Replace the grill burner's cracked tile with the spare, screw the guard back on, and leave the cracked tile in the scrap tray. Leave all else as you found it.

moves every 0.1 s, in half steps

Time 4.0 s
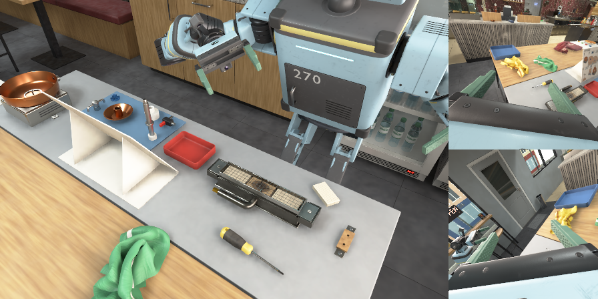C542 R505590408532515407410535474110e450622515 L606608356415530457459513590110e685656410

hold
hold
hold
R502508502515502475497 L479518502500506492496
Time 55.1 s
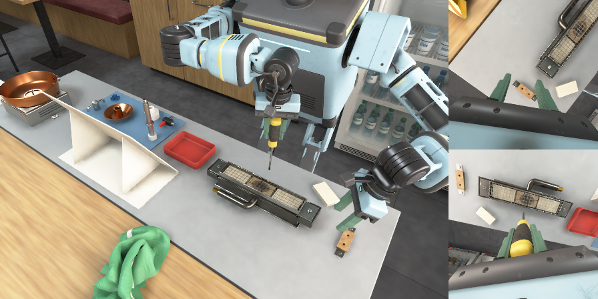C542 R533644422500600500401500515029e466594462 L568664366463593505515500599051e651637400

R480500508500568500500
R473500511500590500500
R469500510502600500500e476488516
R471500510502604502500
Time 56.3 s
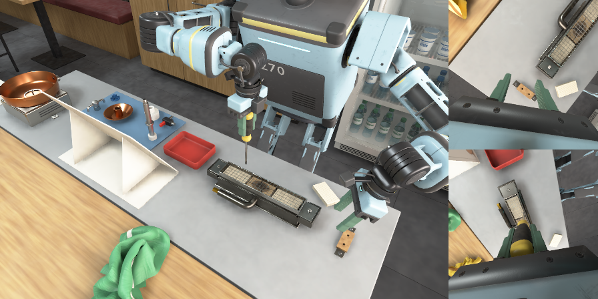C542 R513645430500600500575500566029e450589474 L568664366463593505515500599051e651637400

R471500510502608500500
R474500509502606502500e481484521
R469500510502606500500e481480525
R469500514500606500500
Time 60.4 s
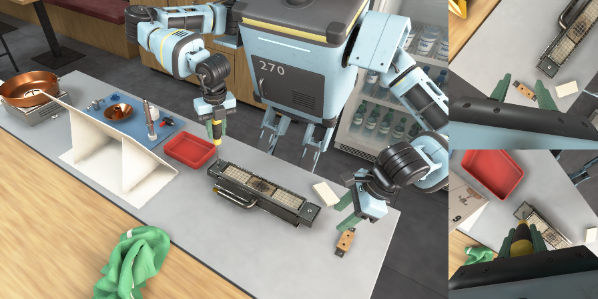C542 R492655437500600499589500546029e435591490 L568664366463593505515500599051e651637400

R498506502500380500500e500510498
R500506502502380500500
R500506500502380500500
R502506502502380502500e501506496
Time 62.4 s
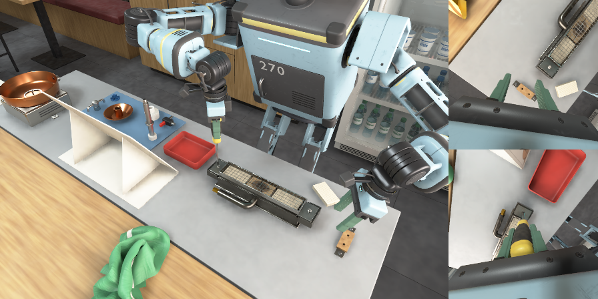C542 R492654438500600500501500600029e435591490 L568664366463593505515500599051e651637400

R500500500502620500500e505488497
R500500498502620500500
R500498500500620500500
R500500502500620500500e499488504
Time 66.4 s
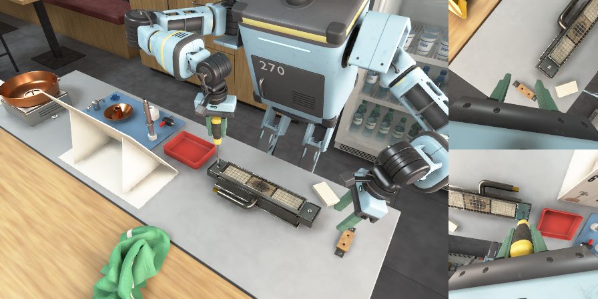C542 R493655438501600499401501515029e435593491 L568664366463593505515500599051e651637400

hold
R496506501502498500500
hold
hold
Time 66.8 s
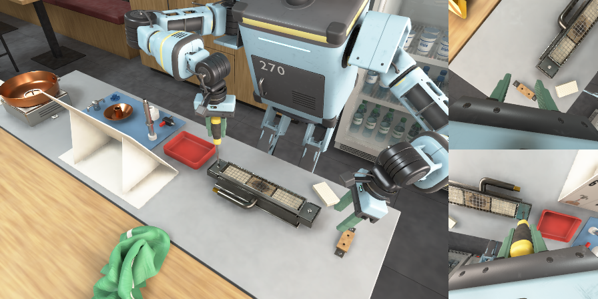C542 R492655438501600500401502513029e435594491 L568664366463593505515500599051e651637400

R498498502
R500492502502508502500
R500490502502548502500
R502494502502592502500e502486498
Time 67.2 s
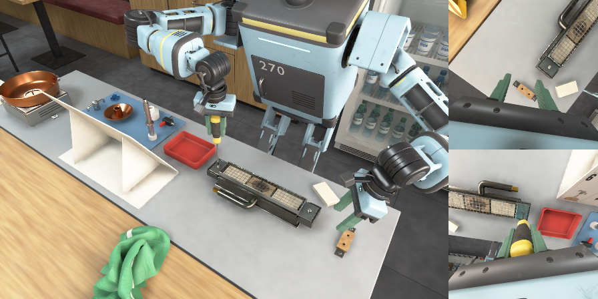C542 R492654438500600500404500528029e435593491 L568664366463593505515500599051e651637400

R500498500502614500500
R500500498502620500500e502488498
R500500498502620500500
R500500498502620500500
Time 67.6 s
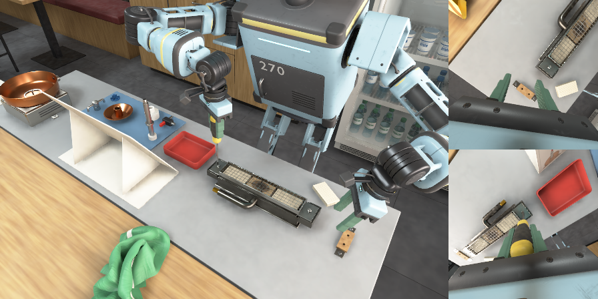C542 R492653438500600500459500591029e435591490 L568664366463593505515500599051e651637400

R500500498502620500500e502492498
R500500498502620500500
R500498502500620500500e502486502
R500500502500620500500
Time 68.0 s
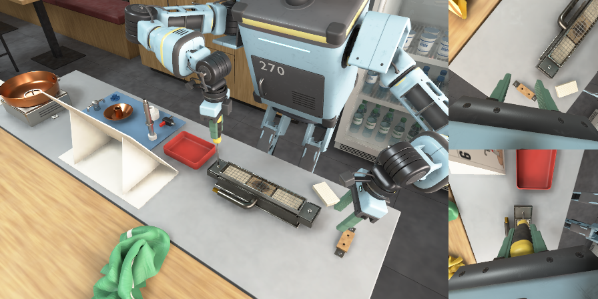C542 R492653438500600500545500589029e436589490 L568664366463593505515500599051e651637400

R498498500502618500500e502484502
R500500500502618500500
R500500498502620500500
R500502500502620500500e502488500
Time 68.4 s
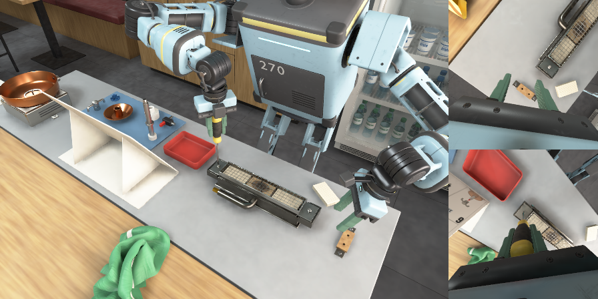C542 R492653438500600501597500522029e436587490 L568664366463593505515500599051e651637400

R500498502500620500500
R500498502500620500500
R500500500502620500500e502490500
R500500498502620500500
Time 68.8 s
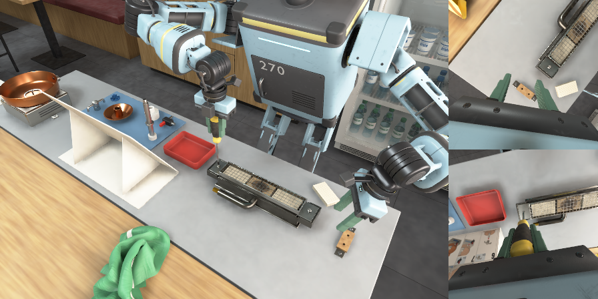C542 R492653438500600500579500439029e437584490 L568664366463593505515500599051e651637400

R500498500500620500500e504480503
R500500500500620500500
R500498500502620500500
R500500498502612498500e504484501
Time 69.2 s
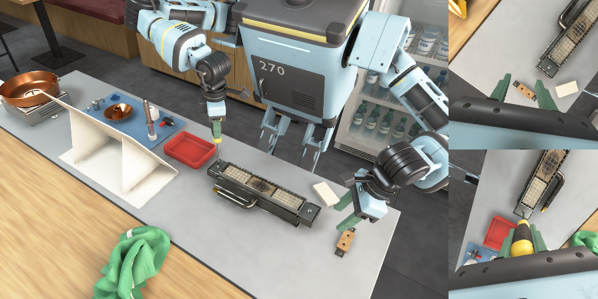C542 R492653438500600500502500400029e437581490 L568664366463593505515500599051e651637400

R502508500500572500500
R498514500500518500500
R500512500500454500500
R498506502498406500500
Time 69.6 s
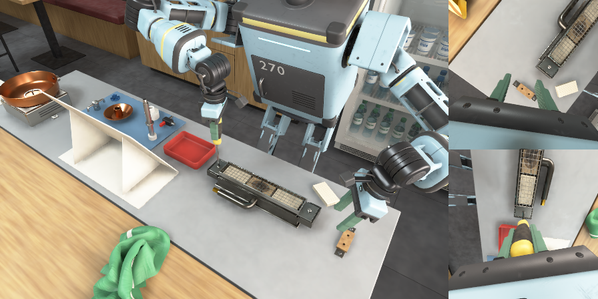C542 R492655438501600501485501401029e438581490 L568664366463593505515500599051e651637400

R502506502498384502500e494516501
R498506502498378500500
R498506500500378500500e498514498
R498506500500380500500
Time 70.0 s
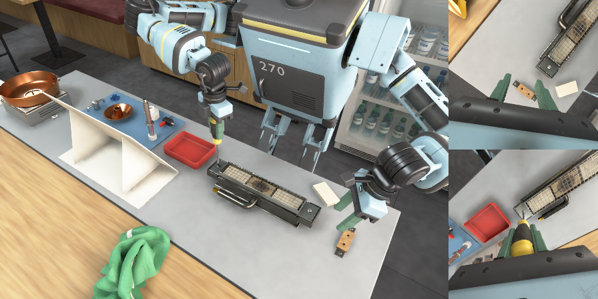C542 R492655438500600500566500425029e437584490 L568664366463593505515500599051e651637400

R500506500500380500500
R500506500500378500500e496514499
R500506500500376500500
R500506502500378500500e496512501
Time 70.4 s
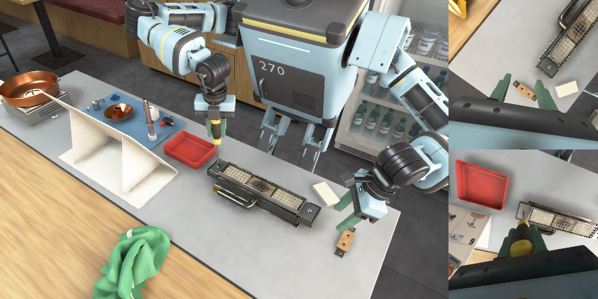C542 R492655437500600500600500503029e436586490 L568664366463593505515500599051e651637400

R500506502500380500500
R500506502500380500500e498510500
R500506502500378500500
R499508504500378500500e498512500
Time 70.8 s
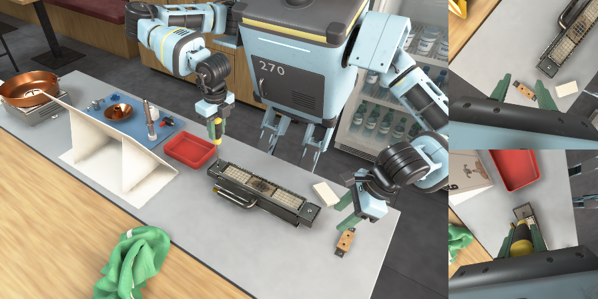C542 R492655437501600500561500579029e436588490 L568664366463593505515500599051e651637400

R497508504500378500500e500510498
R497508504500378500500e500510498
R499508504500378502500e498510500
R499508504500378502500e501514496
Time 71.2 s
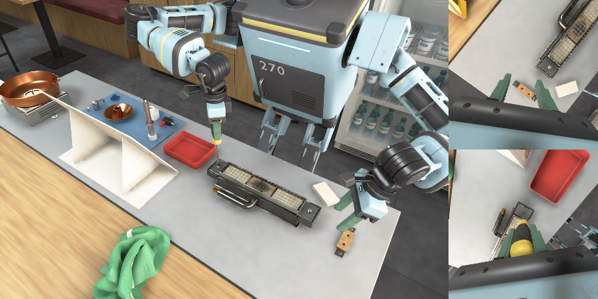C542 R492655437501600499477501597029e435590491 L568664366463593505515500599051e651637400

R499508504500378502500e498512500
R500508502502378502500e501508496
R500508502502378502500e501508496
R495506503500386500500e498512502
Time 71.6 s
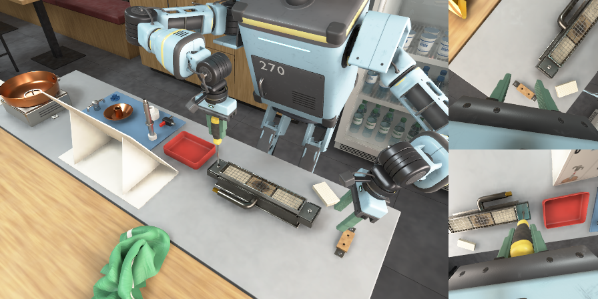C542 R493654437500600499410501544029e435591490 L568664366463593505515500599051e651637400

R495500503500426500500
R496494501502480500500
R500492502502544502500
R500494500504592503500e502486498
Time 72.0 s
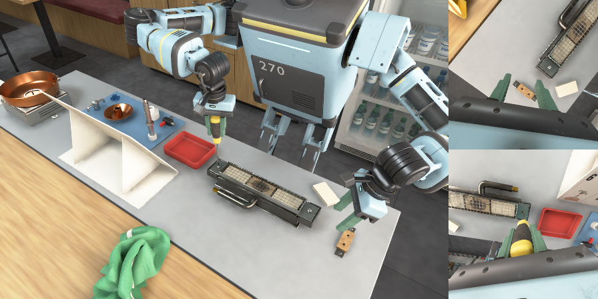C542 R492654438501600500404501528029e435592491 L568664366463593505515500599051e651637400

R502498500502614502500
R500498498502618500500
R500500498502620500500e502490498
R500500498502620500500
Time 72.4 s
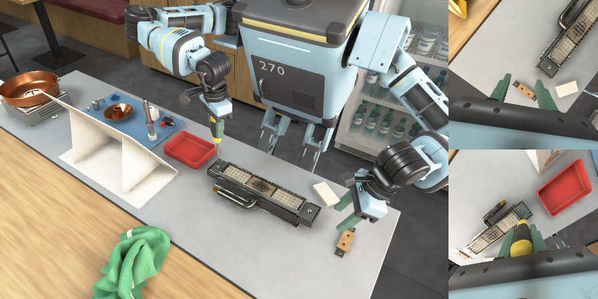C542 R492653438500600500459500591029e436590490 L568664366463593505515500599051e651637400

R500500502500618500500e502488502
R500498502500618500500
R498498498502620500500e502488500
R500502498502620500500
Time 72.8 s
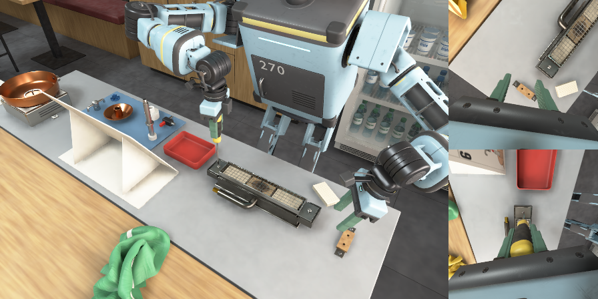C542 R492653438500600500544500590029e436587490 L568664366463593505515500599051e651637400

R500500498502620500500e502486500
R500500502500620500500
R500498502500620500500
R500498500502620500500e502484502
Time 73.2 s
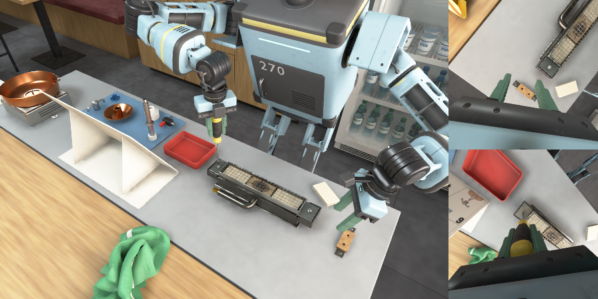C542 R492653438500600500598500522029e436585490 L568664366463593505515500599051e651637400

R498500500502618498500
R500500500500618500500
R502500502500620500500e504486501
R500498500502620500500
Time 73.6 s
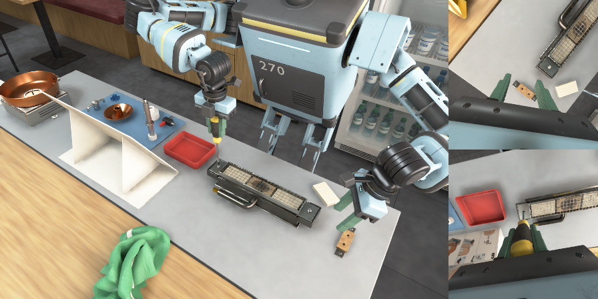C542 R492653438500600500579500439029e437582491 L568664366463593505515500599051e651637400

R498498500502620498500e506484499
R500500502500620498500
R500500502500620500500e506480499
R500500498502612500500
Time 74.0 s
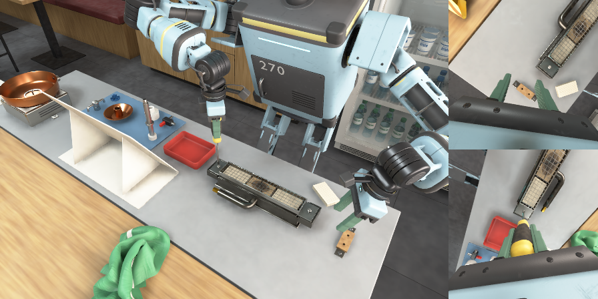C542 R492653438501600500501500400029e438578491 L568664366463593505515500599051e651637400

R502500498502570500500
R500498498500526500500
R500498500
hold
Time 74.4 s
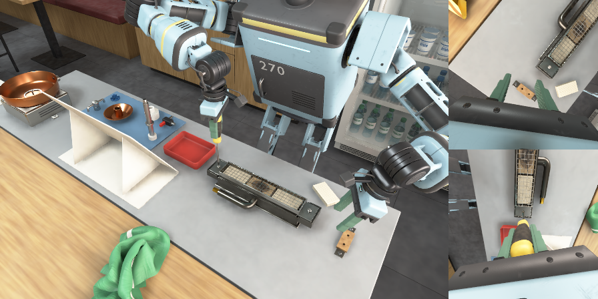C542 R492653438500600500470500405029e439577491 L568664366463593505515500599051e651637400

R500502500
R500508500
R500514500500492500500
R500510500500450500500
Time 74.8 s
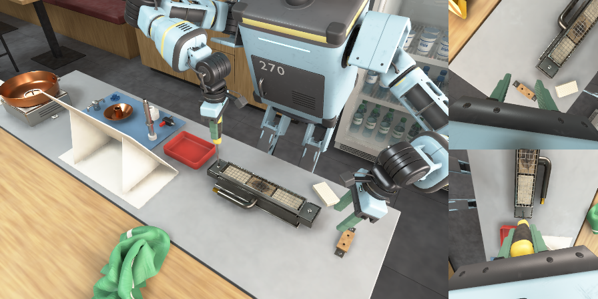C542 R492655438500600500472500404029e438578490 L568664366463593505515500599051e651637400

R498506498500406500500e496510499
R498506502498386500500
R498506502498380500500
R498506502498378500500e496518499
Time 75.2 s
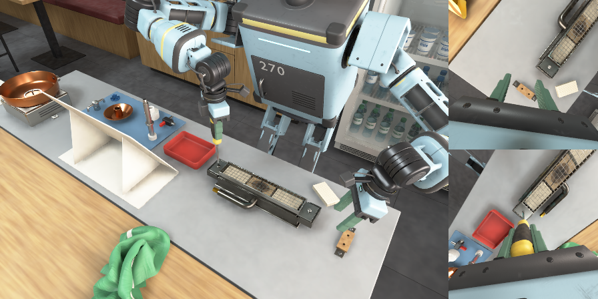C542 R492655438501600500547499412029e437581491 L568664366463593505515500599051e651637400

R500506500500380500500
R502506500500378502500e499514496
R502506502500378502500
R500506502500376500500e496516499
